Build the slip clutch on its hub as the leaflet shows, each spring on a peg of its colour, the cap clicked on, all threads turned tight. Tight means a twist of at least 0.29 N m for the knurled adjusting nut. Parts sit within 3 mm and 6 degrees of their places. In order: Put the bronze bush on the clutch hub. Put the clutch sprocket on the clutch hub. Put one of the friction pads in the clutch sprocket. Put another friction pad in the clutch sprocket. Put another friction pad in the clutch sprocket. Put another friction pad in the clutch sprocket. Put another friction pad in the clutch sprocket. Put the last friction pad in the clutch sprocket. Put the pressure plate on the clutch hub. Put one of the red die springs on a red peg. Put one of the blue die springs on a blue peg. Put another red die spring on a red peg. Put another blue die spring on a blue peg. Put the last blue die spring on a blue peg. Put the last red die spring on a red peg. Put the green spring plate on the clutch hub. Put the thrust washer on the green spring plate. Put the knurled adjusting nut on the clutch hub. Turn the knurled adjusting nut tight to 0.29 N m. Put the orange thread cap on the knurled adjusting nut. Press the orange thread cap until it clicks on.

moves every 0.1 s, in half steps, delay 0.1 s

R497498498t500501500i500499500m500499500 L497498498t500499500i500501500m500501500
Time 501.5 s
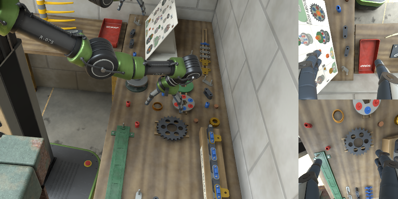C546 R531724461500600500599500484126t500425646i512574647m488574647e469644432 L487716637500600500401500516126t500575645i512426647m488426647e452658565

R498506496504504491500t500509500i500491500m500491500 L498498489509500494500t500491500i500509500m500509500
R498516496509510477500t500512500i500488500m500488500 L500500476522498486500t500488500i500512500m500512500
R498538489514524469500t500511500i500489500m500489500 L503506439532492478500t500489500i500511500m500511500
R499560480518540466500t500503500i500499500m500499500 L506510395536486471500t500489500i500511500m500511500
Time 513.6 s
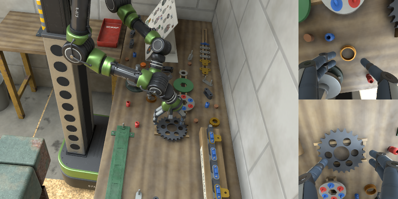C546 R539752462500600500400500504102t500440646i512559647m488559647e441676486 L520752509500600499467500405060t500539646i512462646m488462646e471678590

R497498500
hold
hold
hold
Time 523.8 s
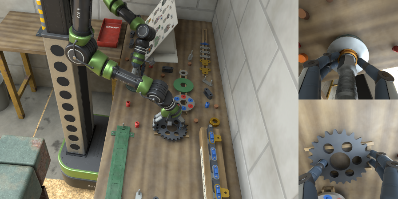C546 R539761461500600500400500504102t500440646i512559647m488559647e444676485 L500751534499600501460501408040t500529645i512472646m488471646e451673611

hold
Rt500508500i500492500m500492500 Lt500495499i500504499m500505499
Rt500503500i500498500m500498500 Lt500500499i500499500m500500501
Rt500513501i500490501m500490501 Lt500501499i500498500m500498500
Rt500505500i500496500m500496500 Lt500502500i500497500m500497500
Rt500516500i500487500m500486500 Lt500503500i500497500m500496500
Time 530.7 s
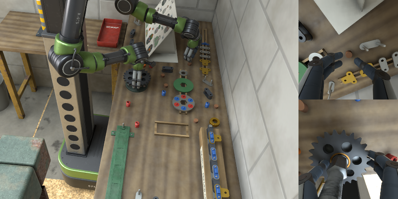C546 R501751529499600501494501400090t500447645i512553647m488554647e433672462 L575753583500600500563500577027t500523645i512479647m488479646e482677588

hold
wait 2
R498500499t500521500i500483500m500482500
Rt500508500i500493500m500493500
Rt500499500i500501500m500501500
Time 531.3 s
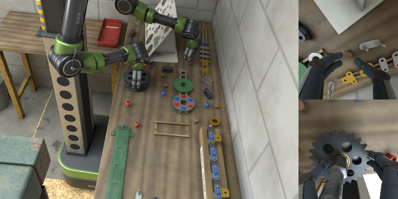C546 R501751529499600500494500400090t500446645i512553647m488554647e433672462 L575752583500600500563500577027t500523645i512479647m488479646e482677588

Rt500498500i500502500m500502500
Rt500497500i500503500m500503500
Rt500496500i500504500m500504500
hold
Ri500501500m500501500
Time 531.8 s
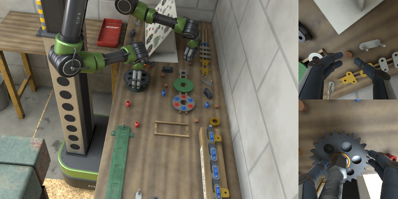C546 R501751529499600500494500400099t500442645i512558647m488558647e433672462 L575753583500600500563500577027t500523645i512479647m488479646e482677588

R497498500m500499500
R497488500t500499500
R497476500
R497468500
R498466499
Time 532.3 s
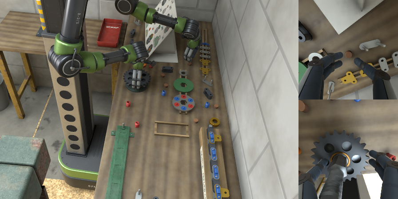C546 R501749529499600500494500400101t500440645i512558646m488558647e433672462 L575753583500600500563500577027t500523645i512479647m488479646e482677588

R498476499
hold
hold
hold
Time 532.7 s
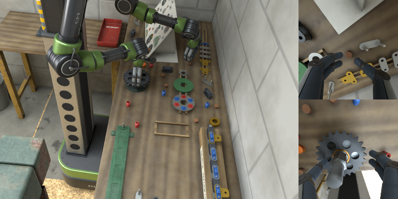C546 R501745529499600500494500400101t500440645i512558646m488558647e432672461 L575752583500600500563500577027t500523645i512479647m488479646e482677588

Rt500501500
hold
R497486500t500509500i500492500m500492500
R497460500t500513500i500488500m500488500
R497424500t500513500i500488500m500488500
R497386500t500513500i500488500m500488500
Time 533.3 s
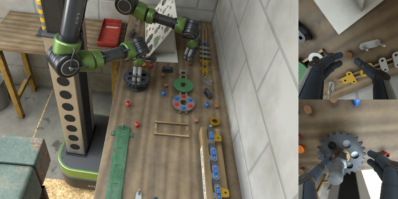C546 R501742529499600500494500400082t500450645i512550646m488550647e432672461 L575752583500600500563500577027t500523645i512479647m488479646e482677588

R510372503500494500500t500513500i500488500m500488500
R539388505498480499500t500512500i500488500m500488500
R570438507498466499500t500512500i500488500m500488500
R598510509498452499500t500512500i500488500m500488500
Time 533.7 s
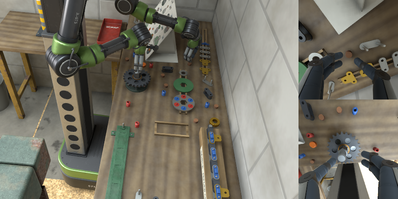C546 R504724530499600500500500400054t500465645i512536647m488536647e434673465 L575752583500600500563500577027t500523645i512479647m488479646e482677588

R616566512498446499500t500511500i500488500m500488500
R626596515500442500500t500503500i500497500m500497500
R628602516501444498500t500511497i500491498m500491498
R624602516501446498500t500501500i500499500m500499500
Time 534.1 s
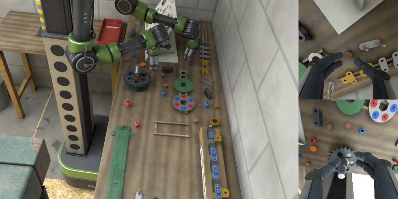C546 R522733532499600499529500404033t500475645i512525647m488525647e453677478 L575753583500600500563500577027t500523645i512479647m488479646e482677588

R602596514501456498500t500509497i500493498m500493498
R566586509t500497502i500499501m500499501
R529568504500486500500t500503500i500497500m500497500
R507542500t500496502i500501501m500501501
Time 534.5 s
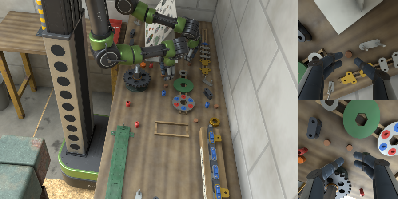C546 R538749534500600500550500413023t500480644i512521646m488521646e470677486 L575753583500600500563500577027t500523645i512479647m488479646e482677588

hold
hold
hold
hold
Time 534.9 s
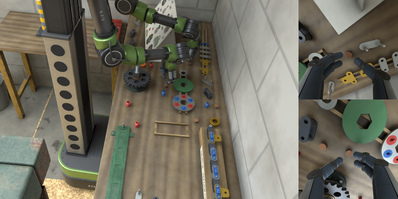C546 R539752534500600500551500414026t500478646i512521646m488521646e471677486 L575752583500600500563500577027t500523645i512479647m488479646e482677588

hold
hold
hold
R500516500
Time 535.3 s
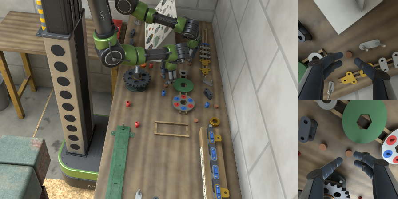C546 R539752534500600500551500414026t500478646i512521646m488521646e471677486 L575753583500600500563500577027t500523645i512479647m488479646e482677588

R502534501501500498500
R502548501
R502546501
R498532499
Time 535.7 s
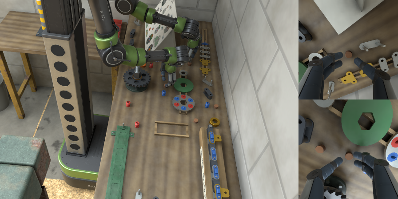C546 R539758534500600500551500414026t500478646i512521646m488521646e472676487 L575752583500600500563500577027t500523645i512479647m488479646e482677588

R498516499
hold
hold
hold
Rt500505500i500496500m500496500
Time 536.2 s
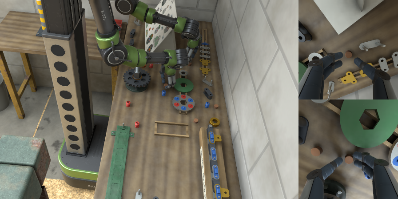C546 R539761534500600500551500414026t500478646i512521646m488521646e473676487 L575752583500600500563500577027t500523645i512479647m488479646e482677588

hold
Rt500505500i500496500m500495500
Rt500505500i500496500m500495500
Rt500505500i500496500m500495500
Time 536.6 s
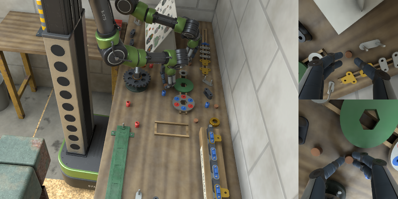C546 R540761534500600500551500414016t500483646i512517646m488517647e473676487 L575753583500600500563500577027t500523645i512479647m488479646e482677588

Rt500500499i500496500m500501500
Rt500499499i500495500
Rt500504499i500499500m500497499
Rt500509498i500498499m500494499
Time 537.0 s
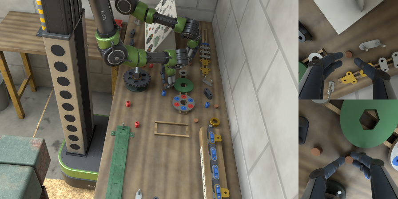C546 R540761534500600500551500414015t500483645i512514647m488517647e473676487 L575752583500600500563500577027t500523645i512479647m488479646e482677588

Rt500508498
R496488499500502500500t500507498i500496498m500494498
R493466500500504500500m500493498
R475442496500516500500
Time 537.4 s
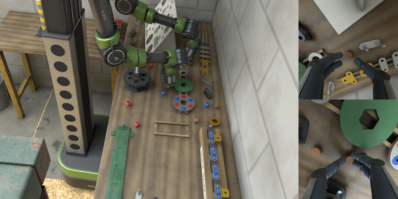C546 R539759534500600500551500414013t500485646i512515646m488517647e472676487 L575753583500600500563500577027t500523645i512479647m488479646e482677588

R443424492500538500500
R408418486500560500500
R380418482500578500500t500507497i500495498m500493497
R370430480500586500500t500508497m500492497
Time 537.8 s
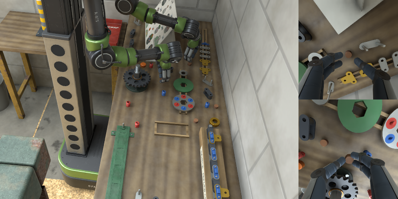C546 R528747533500600500526500403013t500485646i512514646m488516647e455677479 L575753583500600500563500577027t500523645i512479647m488479646e482677588

R370448480500586500500t500509497i500494498
R395478483501572498500
R433512489503546500500m500492497
R468528496
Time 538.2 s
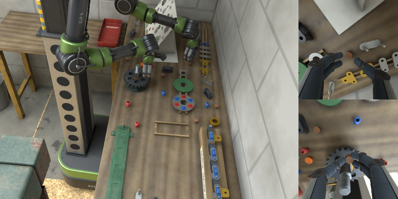C546 R510742530501600500484500401013t500485646i512514646m488516647e436674466 L575752583500600500563500577027t500523645i512479647m488479646e482677588

R488526499t500506498i500496499m500494498
R497514500500502500500
hold
Rm500493498
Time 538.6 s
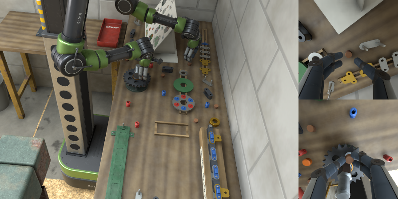C546 R509745530500600500481500402013t500485646i512514647m488516647e435673465 L575753583500600500563500577027t500523645i512479647m488479646e482677588

hold
hold
hold
hold
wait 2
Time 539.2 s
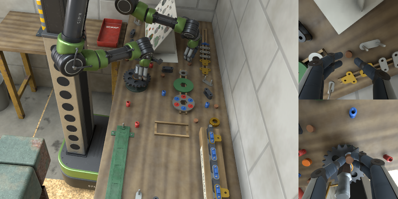C546 R509745530500600500481500402013t500485646i512514647m488516647e435673465 L575753583500600500563500577027t500523645i512479647m488479646e482677588

R498502499 L500516503
R500506500 L502534504
R500514500 L502546504
R500516500 L500546503
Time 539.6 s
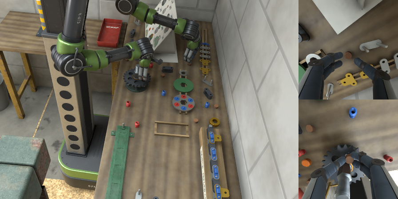C546 R509746529500600500481500402013t500485646i512514647m488516647e435673465 L576757583500600500563500577027t500523645i512479647m488479646e484677587

L499532502
R497506500
R497502500
hold
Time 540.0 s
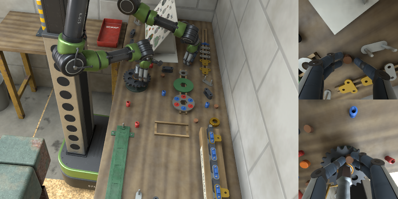C546 R509748529500600500481500402013t500485646i512514647m488516647e435674465 L576761583500600500563500577027t500523645i512479647m488479646e485676587

hold
hold
Rt500503499i500498499m500496499 L498500499t500495500i500505500m500504500
Rt500501500i500499500m500499500
Rt500498500i500502500m500502500 Li500505500m500504500
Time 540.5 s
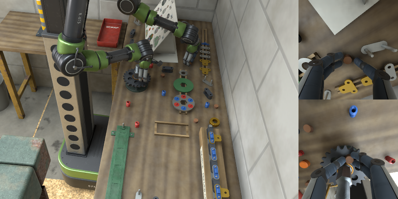C546 R509748529500600500481500402014t500485646i512515647m488517647e435674465 L576761583500600500563500577023t500521645i512481647m488480646e485676587

Rt500497500i500503500m500503500 Lt500495500i500505500m500504500
Rt500497500i500504500m500503500 Lt500495500i500505500m500504500
Lt500498500i500506500m500505500
Rt500498500m500500499 Li500502499m500501500
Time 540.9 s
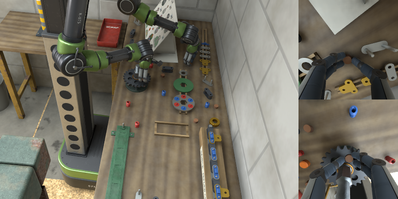C546 R509748529500600500481500402020t500482646i512518647m488520647e435674465 L576761583500600500563500577015t500516646i512485647m488484647e485676587

Lt500495498i500504498m500503499
Rm500499500 Lt500491496i500505497m500504498
Lt500490496i500506497m500506497
R500488500 L498486499i500507498
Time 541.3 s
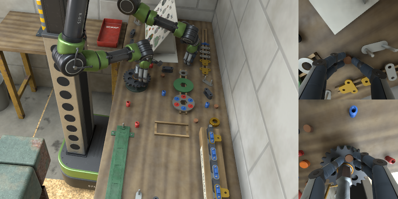C546 R509748529500600500481500402022t500480646i512519647m488519647e435674465 L576761583500600500563500577013t500516645i512486647m488485647e485676587

R502466497 L495464496500502500500i500507498
R520454483500498500500 L484444475500510500500m500506498
R550456457500494500500 L466434442500524500500
R581470433500492500500 L448438406500538500500
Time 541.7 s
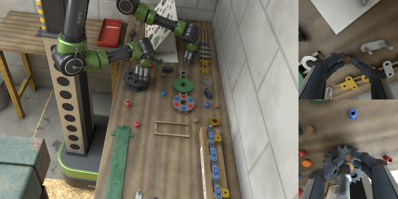C546 R511743528500600500482500402022t500480646i512519647m488519647e435674467 L575755581500600500565500576013t500515645i512486647m488485646e481677588

R602486414500490500500 L435446381500550500500
R611498406499490502500 L426454369499556502500
R616504402497490500500 L420460367499558502500
R616506402497490500500 L410460374499560502500
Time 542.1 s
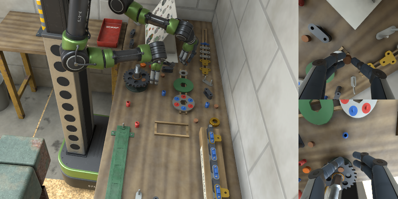C546 R527741515500600501487501401022t500480646i512519647m488519647e444676478 L565747563500600500583499555013t500515645i512486647m488485646e472678590

R618508401498490499500 L397460384499564502500
R616506402498488499500 L378460406499568502500
R616506402498488499500 L363462429497570500500
R616504402498488499500 L353464456497570500500
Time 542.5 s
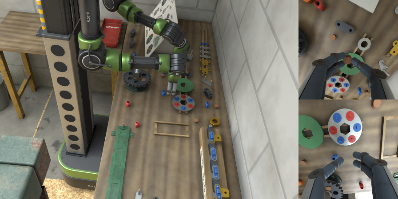C546 R547742499500600500493500400022t500480646i512519647m488519647e462677481 L548740545500600501597500523013t500515645i512486647m488485646e463677597

R616506402500490500500 L346468482497568500500
R613512407500490500500 L342470501499564502500
R602526414498492499500 L339474514499562502500
R579538435498494499500 L348492518499558502500
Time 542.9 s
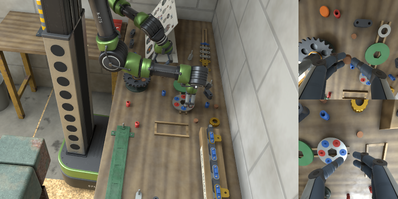C546 R566744483500600501499501400022t500480646i512519647m488519647e484674477 L524735541501600500599499486013t500515645i512486647m488485646e453673615

R546548459498496499500 L366526519499552502500
R519544482 L399554514499538502500
R504530495 L438568509
L471558506499510502500
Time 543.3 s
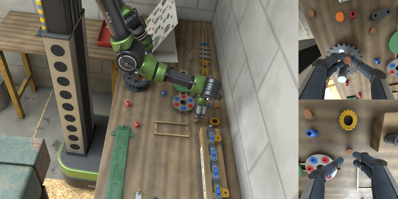C546 R574751477500600500501500400022t500480646i512519647m488519647e493671474 L504739544501600500591499459013t500515645i512486647m488485646e455668630

hold
hold
L497504500
hold
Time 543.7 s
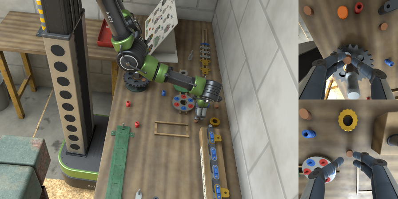C546 R574753477500600500501500400022t500480646i512519647m488519647e493671474 L502745544500600500590500457013t500515645i512486647m488485646e455668630

hold
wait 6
L497500498
hold
hold
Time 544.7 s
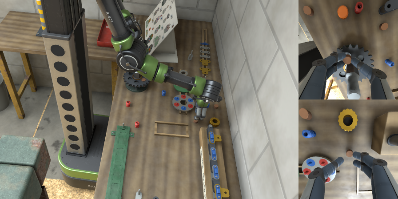C546 R574753477500600500501500400022t500480646i512519647m488519647e493671474 L501745544500600500590500457013t500515645i512486647m488485646e456668630

hold
R500516497t500497500i500502500m500503500 L499502502
R499534494 L498508503
R499546494i500502500 L498514503
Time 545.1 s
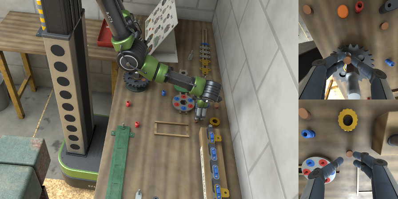C546 R574754476500600500501500400024t500479646i512520647m488520647e493671474 L501745544500600500590500457013t500515645i512486647m488485646e456668630

R500546497 L496518502
R498532499 Lt500493498i500508497
L497508500
hold
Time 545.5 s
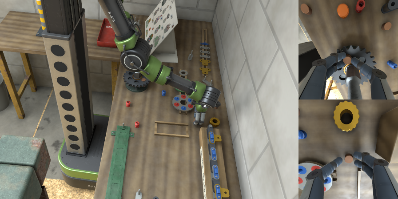C546 R574761476500600500501500400027t500477646i512521647m488522647e497669473 L501748544500600500590500457013t500516645i512486647m488485646e456668629

R498498499500500500500
hold
hold
Rt500506500i500494500m500494500 Lt500496499i500504499m500503499
Lt500500499i500501500m500501500
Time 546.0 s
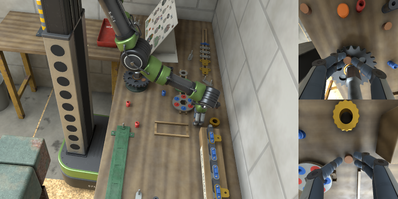C546 R574761476500600500501500400027t500477646i512521647m488522647e497669473 L501748544500600500590500457013t500516645i512486647m488485646e456668629

Rt500506500i500494500m500494500 Lt500501500i500498500m500498500
Rt500506500i500494500m500494500 Lt500503500i500497500m500497500
Rt500502500i500494500m500494500
Rt500503499i500498499m500497499
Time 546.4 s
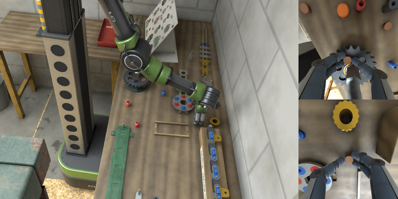C546 R574761476500600500501500400015t500483647i512515647m488516648e497669473 L501748544500600500590500457018t500518645i512484647m488483646e456668629

R499500502t500506497i500497498m500496498 Li500498500
Rt500510496i500495497m500494497
R498486503t500511496i500493497m500493497 L497486500
R494462505500498500500t500509497m500492497 L499462502500496500500
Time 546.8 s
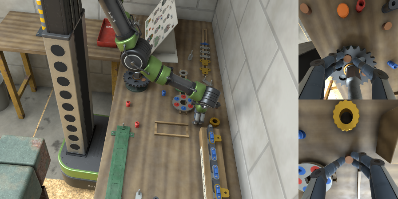C546 R574761476500600500501500400013t500485646i512514647m488515647e497669473 L501748544500600500590500457020t500519645i512482647m488482646e456668629

R475444524500492500500 L499440514500480500500
R444438551500482500500 L501424536502454501500
R414446581500474500500 L503422555502430501500
R394456600500468500500 L505424569500412500500
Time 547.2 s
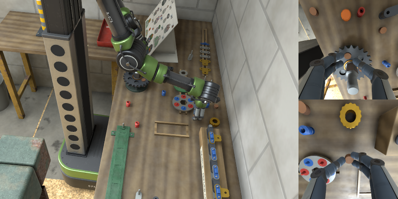C546 R570753480500600500507500400013t500485646i512514647m488515647e487673477 L502739547500600500595500470020t500519645i512482647m488482646e455666632

R384464610500464500500 L506432575501402498500
R380468612499462502500 L507434578501398498500
R380470612502462501500 L508438576503400500500
R382470614502462501500 L507438573503402500500
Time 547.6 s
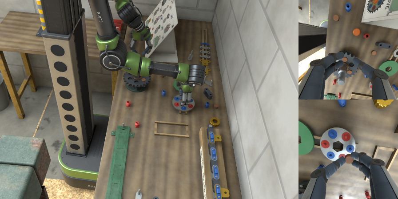C546 R552747498500600499526499404013t500485646i512514647m488515647e469677481 L503727559500600499597500523020t500519645i512482647m488482646e451664634

R380470612502462501500 L506446565503414500500
R380470612502462501500 L503456552503430500500
R380470612502464501500 L502470537503452500500
R382470614502464501500
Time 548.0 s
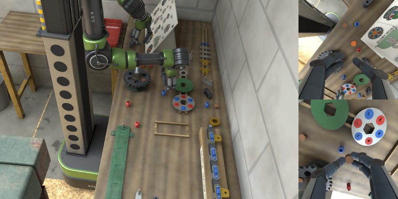C546 R533742517500600499546499411013t500485646i512514647m488515647e456678480 L504719570500600500577500564020t500519645i512482647m488482646e445664631

R384478610502464501500
R390490605502466501500
R410512583502472501500 L498500499500498500500
R445534553502482501500 L498500499
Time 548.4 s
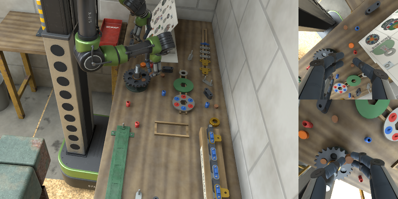C546 R514739534500600499563499422013t500485646i512514647m488515647e451677476 L504718571500600500572500570020t500519645i512482647m488482646e444664631

R471542526
R490532510
hold
hold
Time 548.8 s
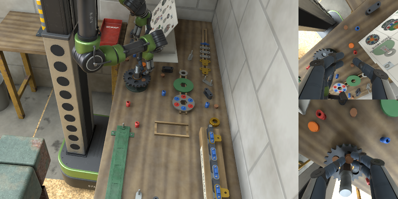C546 R509744539500600499567499426013t500485646i512514647m488515647e452677476 L504718571500600500571500570020t500519645i512482647m488482646e444664631

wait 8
R500500497
hold
hold
hold
R500504500
R500510500
